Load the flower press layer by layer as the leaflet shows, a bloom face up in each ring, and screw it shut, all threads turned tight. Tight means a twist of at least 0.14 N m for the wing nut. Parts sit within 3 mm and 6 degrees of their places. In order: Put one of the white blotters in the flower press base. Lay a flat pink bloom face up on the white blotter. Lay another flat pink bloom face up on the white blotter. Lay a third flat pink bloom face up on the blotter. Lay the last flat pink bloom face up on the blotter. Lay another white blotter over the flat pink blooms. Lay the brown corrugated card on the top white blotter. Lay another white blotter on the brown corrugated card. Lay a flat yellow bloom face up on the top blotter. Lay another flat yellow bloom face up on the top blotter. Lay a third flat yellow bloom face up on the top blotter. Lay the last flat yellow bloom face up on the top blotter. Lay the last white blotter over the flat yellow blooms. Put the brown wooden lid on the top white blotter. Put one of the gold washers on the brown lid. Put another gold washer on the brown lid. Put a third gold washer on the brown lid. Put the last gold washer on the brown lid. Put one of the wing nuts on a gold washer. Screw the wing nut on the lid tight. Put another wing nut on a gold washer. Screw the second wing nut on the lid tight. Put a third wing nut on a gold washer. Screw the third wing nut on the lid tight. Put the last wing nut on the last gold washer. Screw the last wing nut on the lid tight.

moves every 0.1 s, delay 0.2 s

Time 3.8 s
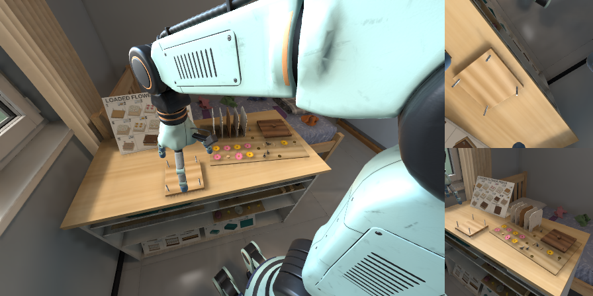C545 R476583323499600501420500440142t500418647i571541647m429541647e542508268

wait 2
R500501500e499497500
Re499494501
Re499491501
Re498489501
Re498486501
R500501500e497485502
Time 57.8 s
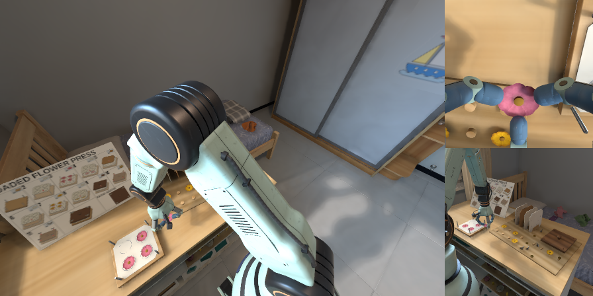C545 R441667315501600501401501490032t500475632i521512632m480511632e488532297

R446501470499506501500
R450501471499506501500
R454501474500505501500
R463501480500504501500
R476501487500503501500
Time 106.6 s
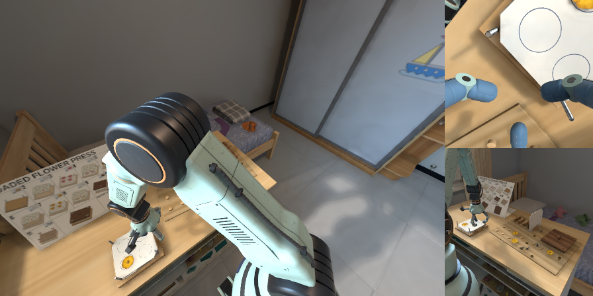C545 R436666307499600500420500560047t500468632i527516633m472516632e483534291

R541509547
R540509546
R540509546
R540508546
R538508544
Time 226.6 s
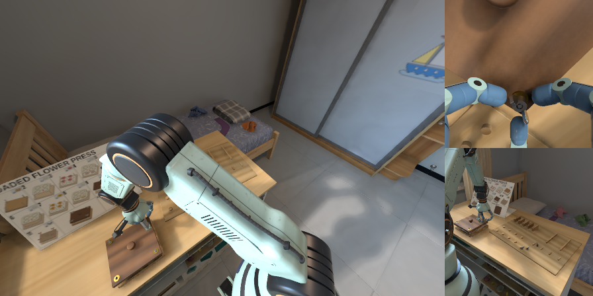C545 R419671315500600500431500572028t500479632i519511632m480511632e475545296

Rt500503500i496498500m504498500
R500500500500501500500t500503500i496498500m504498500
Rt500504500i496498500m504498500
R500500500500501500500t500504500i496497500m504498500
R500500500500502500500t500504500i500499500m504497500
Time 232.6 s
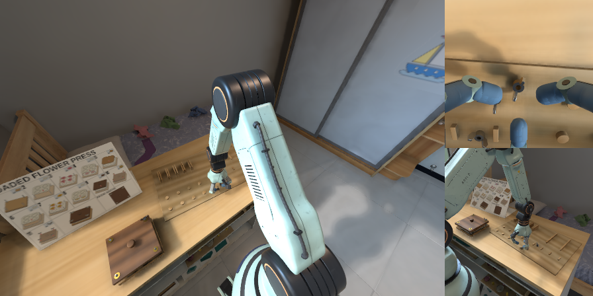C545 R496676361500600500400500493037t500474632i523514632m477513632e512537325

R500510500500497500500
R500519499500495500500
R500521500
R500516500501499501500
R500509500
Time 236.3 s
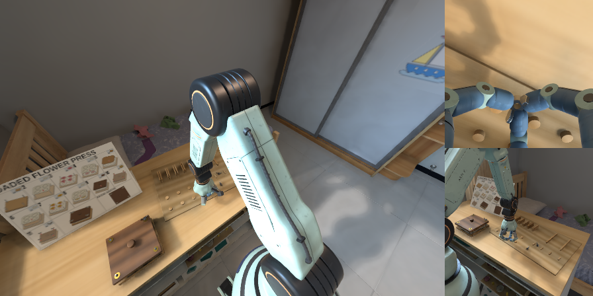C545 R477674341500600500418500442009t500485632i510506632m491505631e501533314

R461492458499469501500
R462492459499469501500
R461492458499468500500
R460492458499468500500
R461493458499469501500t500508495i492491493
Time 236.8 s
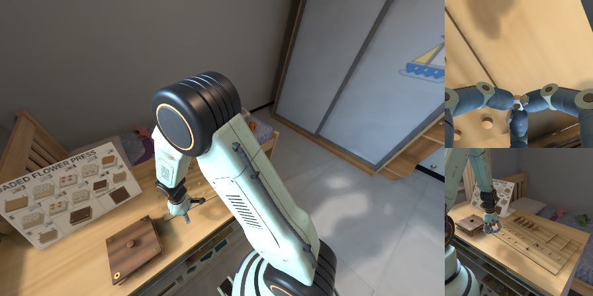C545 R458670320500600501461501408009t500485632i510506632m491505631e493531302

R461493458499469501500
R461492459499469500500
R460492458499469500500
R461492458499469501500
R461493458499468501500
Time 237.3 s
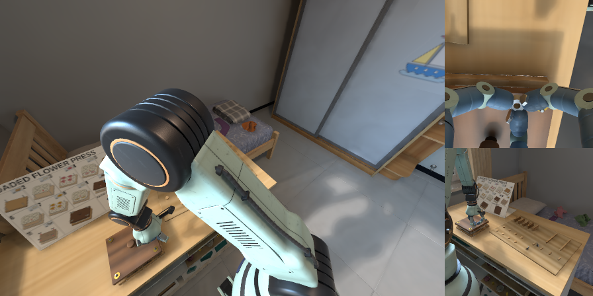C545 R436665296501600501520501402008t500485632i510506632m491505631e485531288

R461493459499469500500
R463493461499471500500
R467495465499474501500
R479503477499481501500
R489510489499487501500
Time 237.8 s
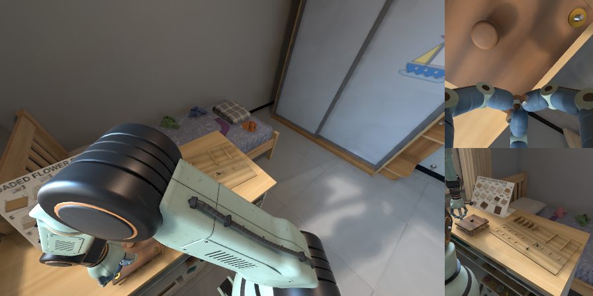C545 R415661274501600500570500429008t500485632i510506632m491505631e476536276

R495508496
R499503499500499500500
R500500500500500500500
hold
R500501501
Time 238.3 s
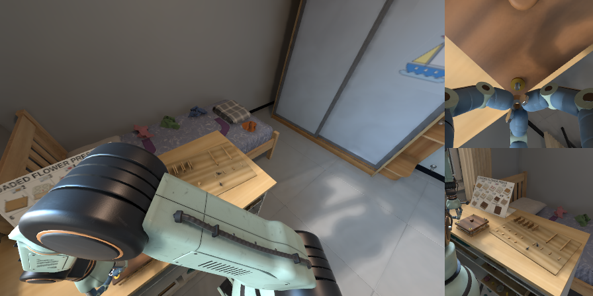C545 R410664268500600500581500442008t500485632i510506632m491505631e472540272

R501507500
R501512500
R500512500
R499510500i492490492m508496495
R500508500
R500507500
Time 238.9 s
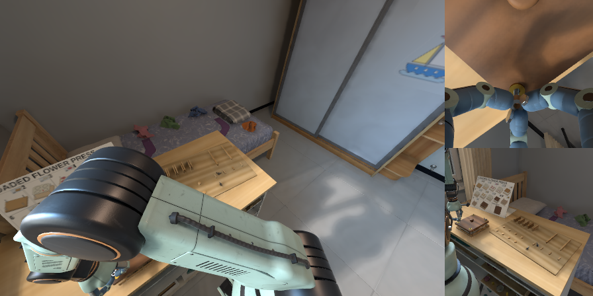C545 R411668269500600500581500442008t500485632i510506632m491505631e470543272

hold
hold
R500501500
hold
R500501500500504500500t500510494i489490491m509494493
R500501500500524500500t500511492i488490489m511493491
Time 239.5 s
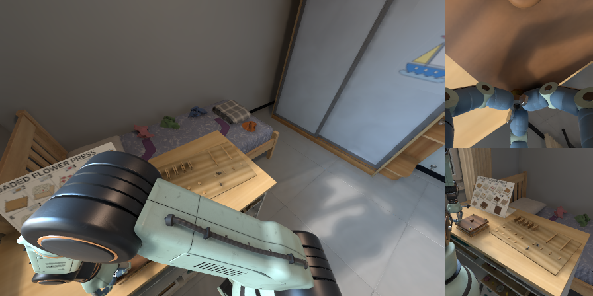C545 R410671269500600500581500442008t500485632i511505632m491505631e469544272

R499501499500547500500i487489489
R499501499500556500500i487490489
R498501500501558500500i486492489m510491491
R498501500501558500500
R499501500500558500500
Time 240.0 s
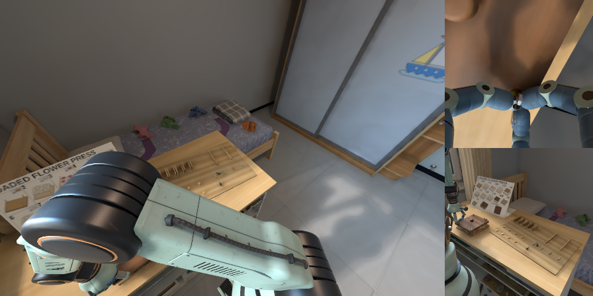C545 R410671268500600500535500406008t500485631i511503631m492507631e468544272

R499501501500559500500
R499501501500558499500i486493489m509490491
R499501501500557500500
R500501501500558500500
R500501501500558500500
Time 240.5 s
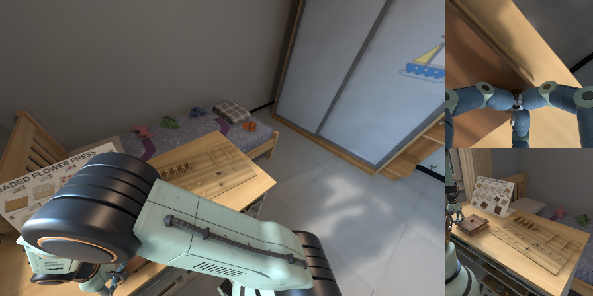C545 R409671269500600500432500427008t500485631i511503631m492507631e468545272

R500501501501557499500
R501501501500557499500m509489491
R501501501500559500500
R501501501501558500500
R502501501501557500500i486494490m509488491
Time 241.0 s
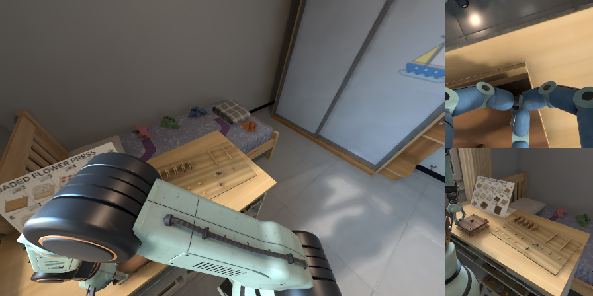C545 R409671269500600500404500529008t500485631i511504631m492507631e468545273

R502501500500558500500
R502501500500558500500
R502501500500558500500
R502501499500558500500
R502501499500558500500
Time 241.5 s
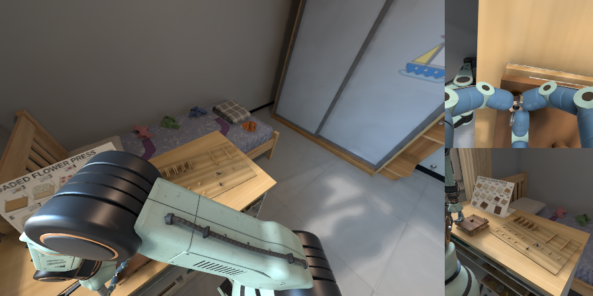C545 R410671270500600500484500599008t500485631i510504631m491506631e468545273

R502501498500558500500
R501501498500558500500
R501501498501554500500t500509494i489496492m507490493
R500500498501534500500t500503498i496498498m503496498
R500500498500513500500t500499500i501500500m499500500
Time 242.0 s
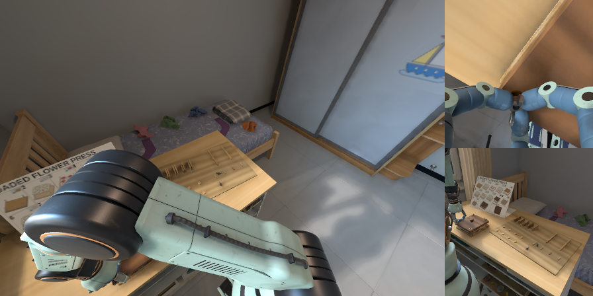C545 R411671269500600500587500550008t500485631i510504631m491506631e469544273

R500500499500504500500t500497500i503501500m497502500
R499499499500498500500t500500499i500500499m499500500
R498494499500476500500t500498500i501501500m497500500
R497488500499454500500t500491500i509506500m489505500
R498487500499444500500t500487501i516510500m481509500
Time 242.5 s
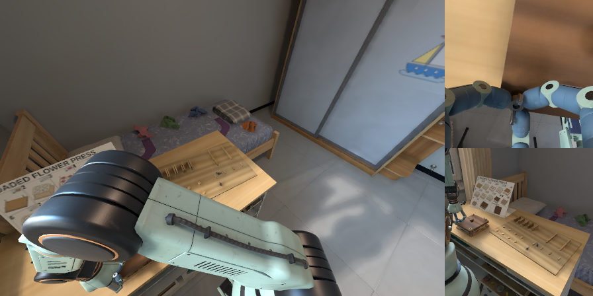C545 R411671269500600500595500531013t500483632i513505632m491508631e469544273

R499489500500442500500t500498501i510505500m492503501
R499494500500441500500t500493502i514508503m489505504
R500499500500442500500t500490508i516509514m484508515
R500500500499442500500t500483513i513508513
R500500500499442500500
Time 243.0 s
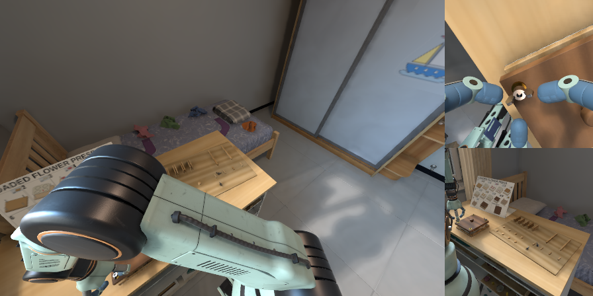C545 R410665269500600500524500597040t500474633i526515633m476514633e471541272

R500500501500442500500m498502502
R500500500500446500500t500497502i499500501
R500500500500467500500t500499500
R500500500500488500500t500498500
hold
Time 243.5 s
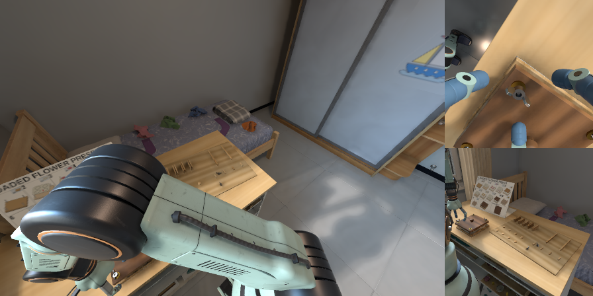C545 R410665269500600500426500567073t500457647i539523646m461523647e471541272

hold
R497500513
R493500524
R490501518
R489501505
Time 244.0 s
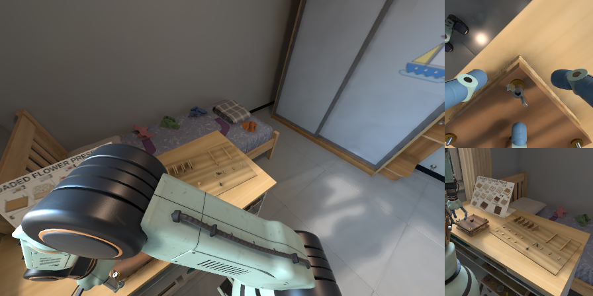C545 R409665271500600500419500559074t500455647i539523646m461523647e471542274

R490500494
R493500488
R491500489
R487500493
R484500498
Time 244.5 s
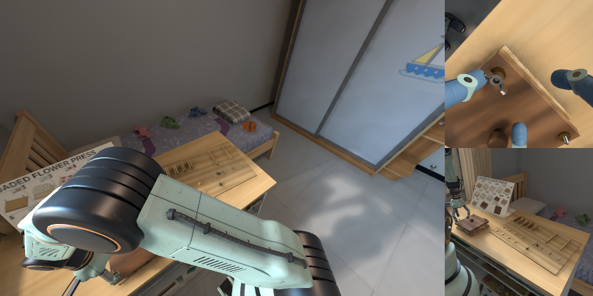C545 R404665273500600500419500559074t500455647i539523646m461523647e468545274

R486501503
R489500509t500503500
R492500513
R498501515t500504499
R504501515t500505499
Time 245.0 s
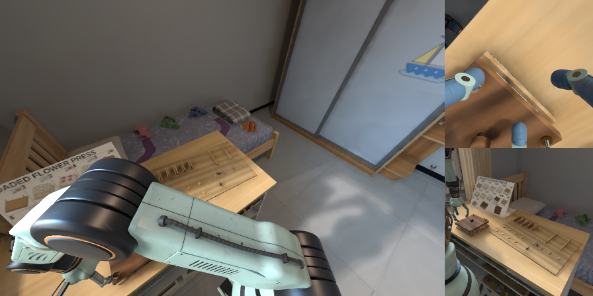C545 R398665273500600500419500559076t500452647i539523646m461523647e465549274

R509500512t500505499
R513500509t500503500
R516500503
R515500496t500498501
R513500490t500496501
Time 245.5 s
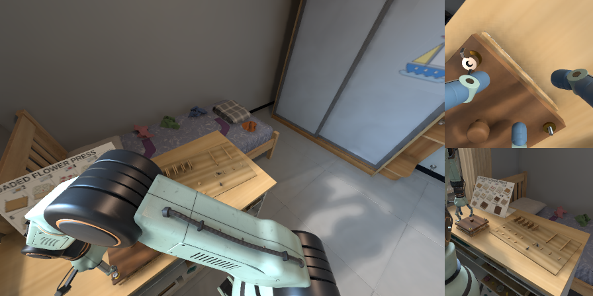C545 R400666280500600500419500559071t500459646i539523646m461523647e467548277

R508500487t500495501
R502500486t500494501
R497501485t500493500
R491501487
R487500492
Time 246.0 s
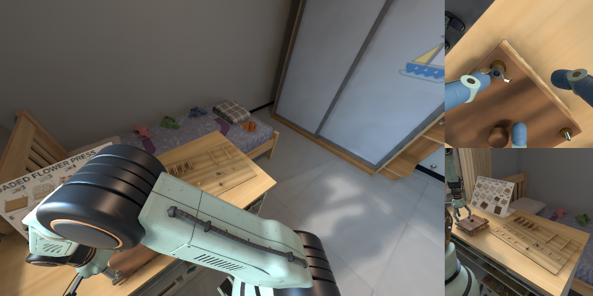C545 R405666274500600500419500559073t500457647i539523646m461523647e468545274

R485500498t500499500
R485500503t500501500
R488500509t500503500
R491501513t500505500
R497501515t500506500
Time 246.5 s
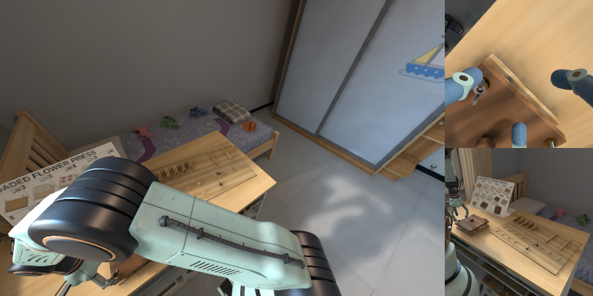C545 R399666272500600500419500559077t500450647i539523646m461523647e466548273

R503500515t500507500
R509500513t500506500
R513500509t500504500
R516500503
R515500497t500499500
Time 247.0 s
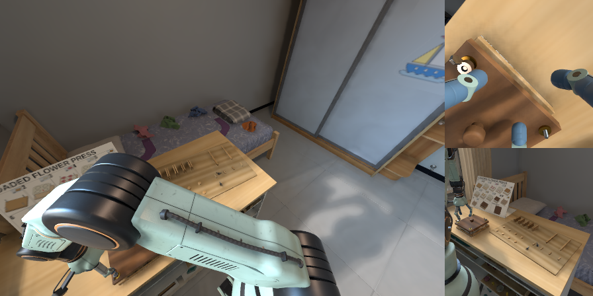C545 R398666279500600500419500559073t500457647i539523646m461523647e466549277

R513500491t500497500
R509501487t500495500
R503500485t500493500
R498500486t500493501
R491500487t500495501
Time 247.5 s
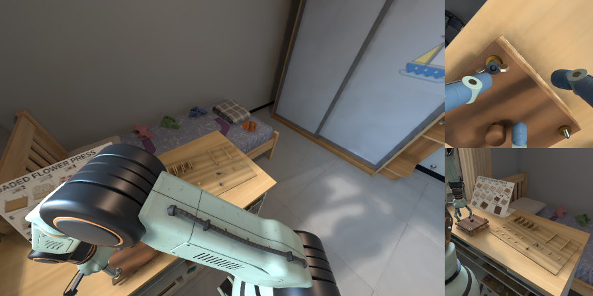C545 R405666277500600500419499559070t500460646i539523646m461523647e469545276

R487501491t500496501
R485501497
R485500503t500501500
R487500508t500503499
R491500512t500504499
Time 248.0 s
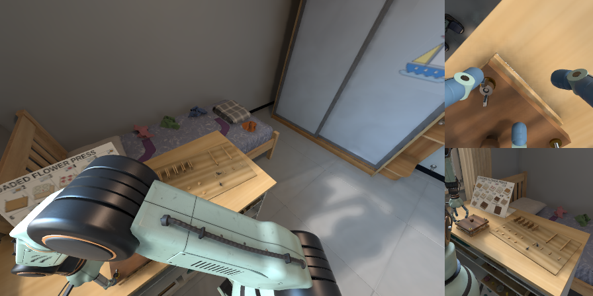C545 R400666272500600500419500559077t500451647i539523646m461523647e466547273

R497500515t500505499
R502500515t500507499
R508500514t500507499
R513500510t500505500
R516500504
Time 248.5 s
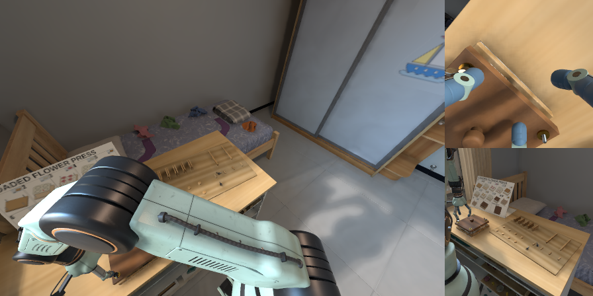C545 R397666278500600500419500559075t500453646i539523646m461523647e465550276

R516500498
R513500492t500497501
R509501488t500495501
R504501486t500494501
R500500485t500493501
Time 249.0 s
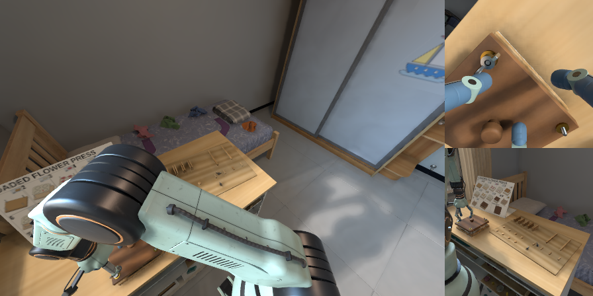C545 R404666278500600500419500559070t500461646i539523646m461523647e468545277

R502500487
R508500489t500503495i495497494m505497494
R512499491t500503498i490494487m510494487
R512499492t500499501i490494488m510494488
R507500494i490494492m509494492
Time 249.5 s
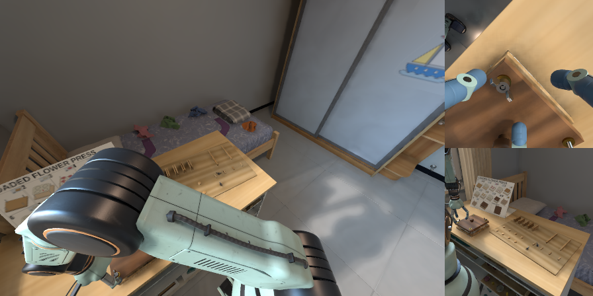C545 R407666272500600500419500559071t500456646i537522645m463522645e469544274

Rt500506497i499499502m500500502
Rt500514494i496497501m504497501
Rt500505495i497498499m501499499
Rt500506493i500500497m501500497
Rt500508492i499500498m501500498
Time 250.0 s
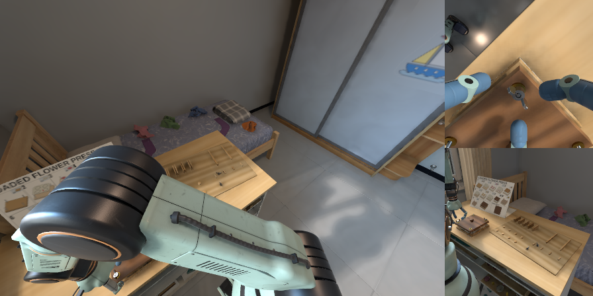C545 R410666269500600500419500559050t500463643i526515636m473515636e471542272

Rt500507496i494497497m507496497
Rt500505499i487493493m513492493
Rt500496501i501500500m501500500
Rt500503497i503502502m497502502
R501503500500496500500t500501497i507504503m494504503
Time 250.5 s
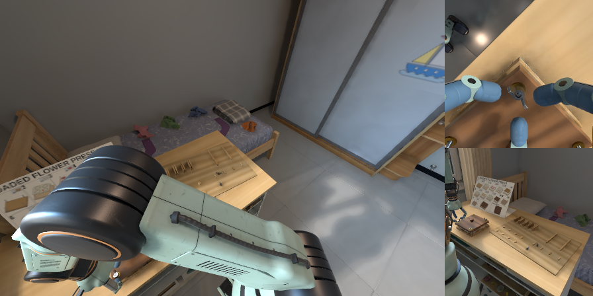C545 R410666269500600500419500559028t500473635i516510629m483509629e471542272

R501508501500491500500t500502498
R501511501500488500500
R500511500500487500500t500504500i498499500m502499500
R500508500500491500500t500506500i496498500m504497500
R500503500500498500500
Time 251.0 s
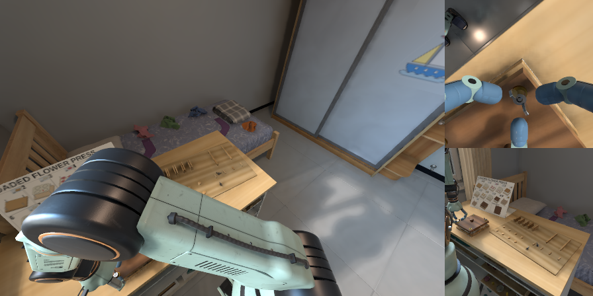C545 R410669269500600500413500549037t500473633i523513632m478513632e469543273

Rt500504500i496498500m504498500
R500500500500501500500t500503500i496497500m504498500
R500500500500501500500t500503500i496497500m504498500
R500500500500502500500t500503500i496497500m504498500
Rt500504500i496498500m504498500
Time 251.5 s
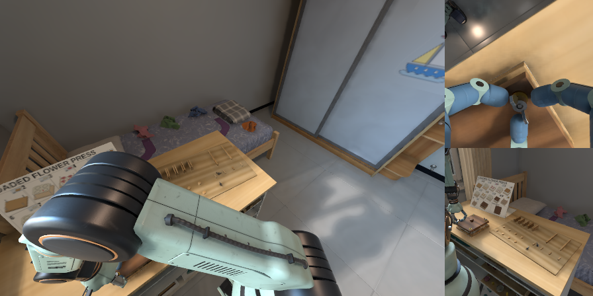C545 R410671269500600500410500543024t500480633i518511632m483510632e468545273

Rt500504500i496498500m504498500
R500500500500501500500t500504500i496498500m504497500
R500500500500502500500t500505500i500500501m499500500
R500500500500518500500t500505500i501500500
R500500500500540500500t500506499
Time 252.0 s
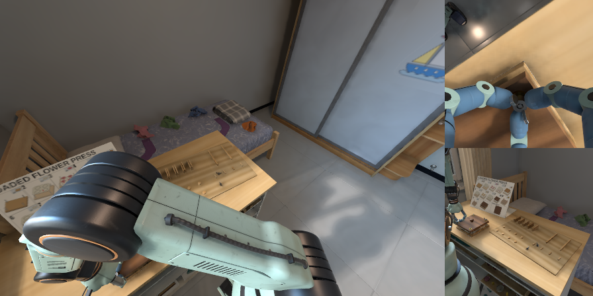C545 R410671269500600500411500545013t500485633i513507633m488507633e468545273

R499500499500553500500t500506499i500500499
R499501500500556500500t500502498i498499498m502500499
R499501500500557500500t500506495i491495494m508496495
R499500501501557500500t500510491i486492490m513493490
R499500501501548500500t500513490i483491488m514492489
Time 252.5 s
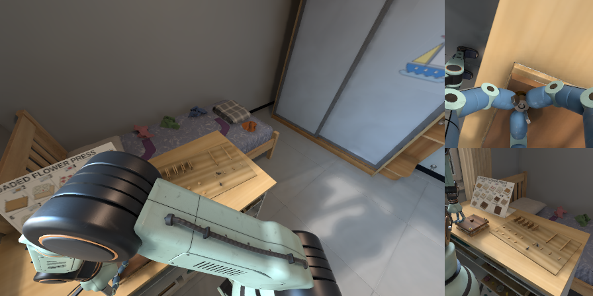C545 R410671269500600500474500596012t500488634i514508633m487508632e468544273

R498500501500536500500m510494493
R498500501500529500500
R498500501500528500500
R499500501500528500500i481494487m507494494
R499500501500528500500
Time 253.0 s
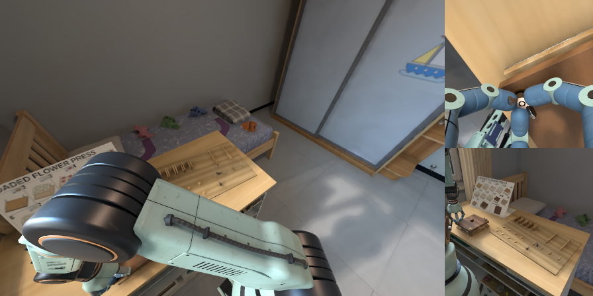C545 R410671269500600500547500588008t500490633i516505633m493505629e468545273

R499500502500528500500
R500499502500528500500i480494487m507494493
R500499502500521500500
Rt500508493i482495489m506496495
Rt500504497i490498496m502498498
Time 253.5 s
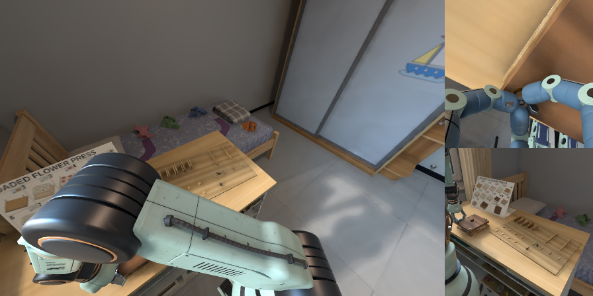C545 R410672269500600500584500555006t500492632i519501632m496504628e468545272

R501498501500498500500t500499500i498502500m498501501
R501498501500497500500t500497500i500503500m496502501
R501499502499497500500t500496499i501504499m494503501
Rt500486500i507508499m487507503
Rt500480501i507514499m486507503
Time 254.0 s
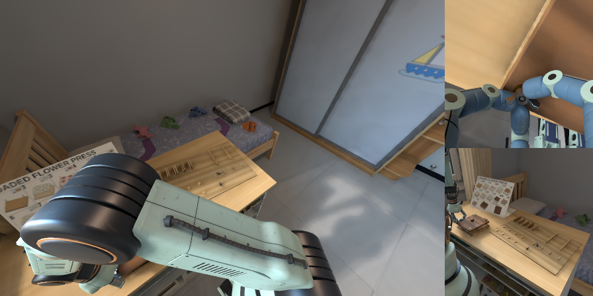C545 R410671269500600501584499554010t500490633i522501633m495504628e468545272

R498499501t500481501i504512500m488506503
Rt500487500i498505500m493504502
Rt500500499i495500501m496502502
Rt500506499
hold
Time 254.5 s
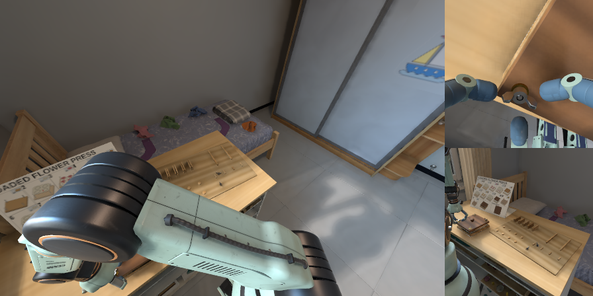C545 R410671269500600500583500555043t500467633i527515632m480512631e468545273

Rm499500500
R500499500
R500490500
R502479501500499500500
R513479514500489500500
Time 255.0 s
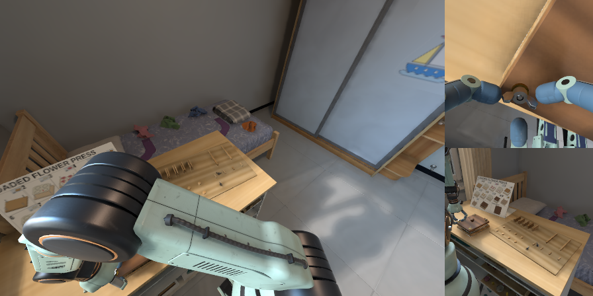C545 R410671269500600500583500555037t500473632i523513633m477513633e468545273

R527487531500476500500
R536493541500467500500
R540497544500461500500
R540499544500460500500
R539499543500461499500
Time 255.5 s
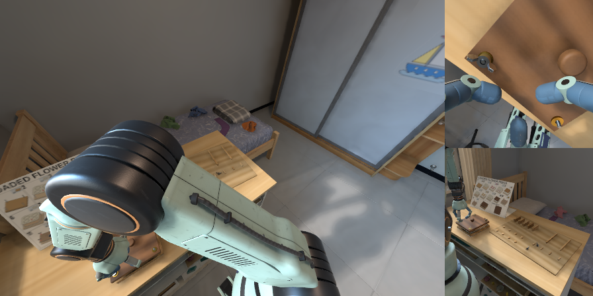C545 R420663281499600500562500579037t500473632i523513633m477513633e478535279

R538499542500462499500
R537500542500462500500
R536501541500463500500
R536502540500463499500
R535503539501464499500
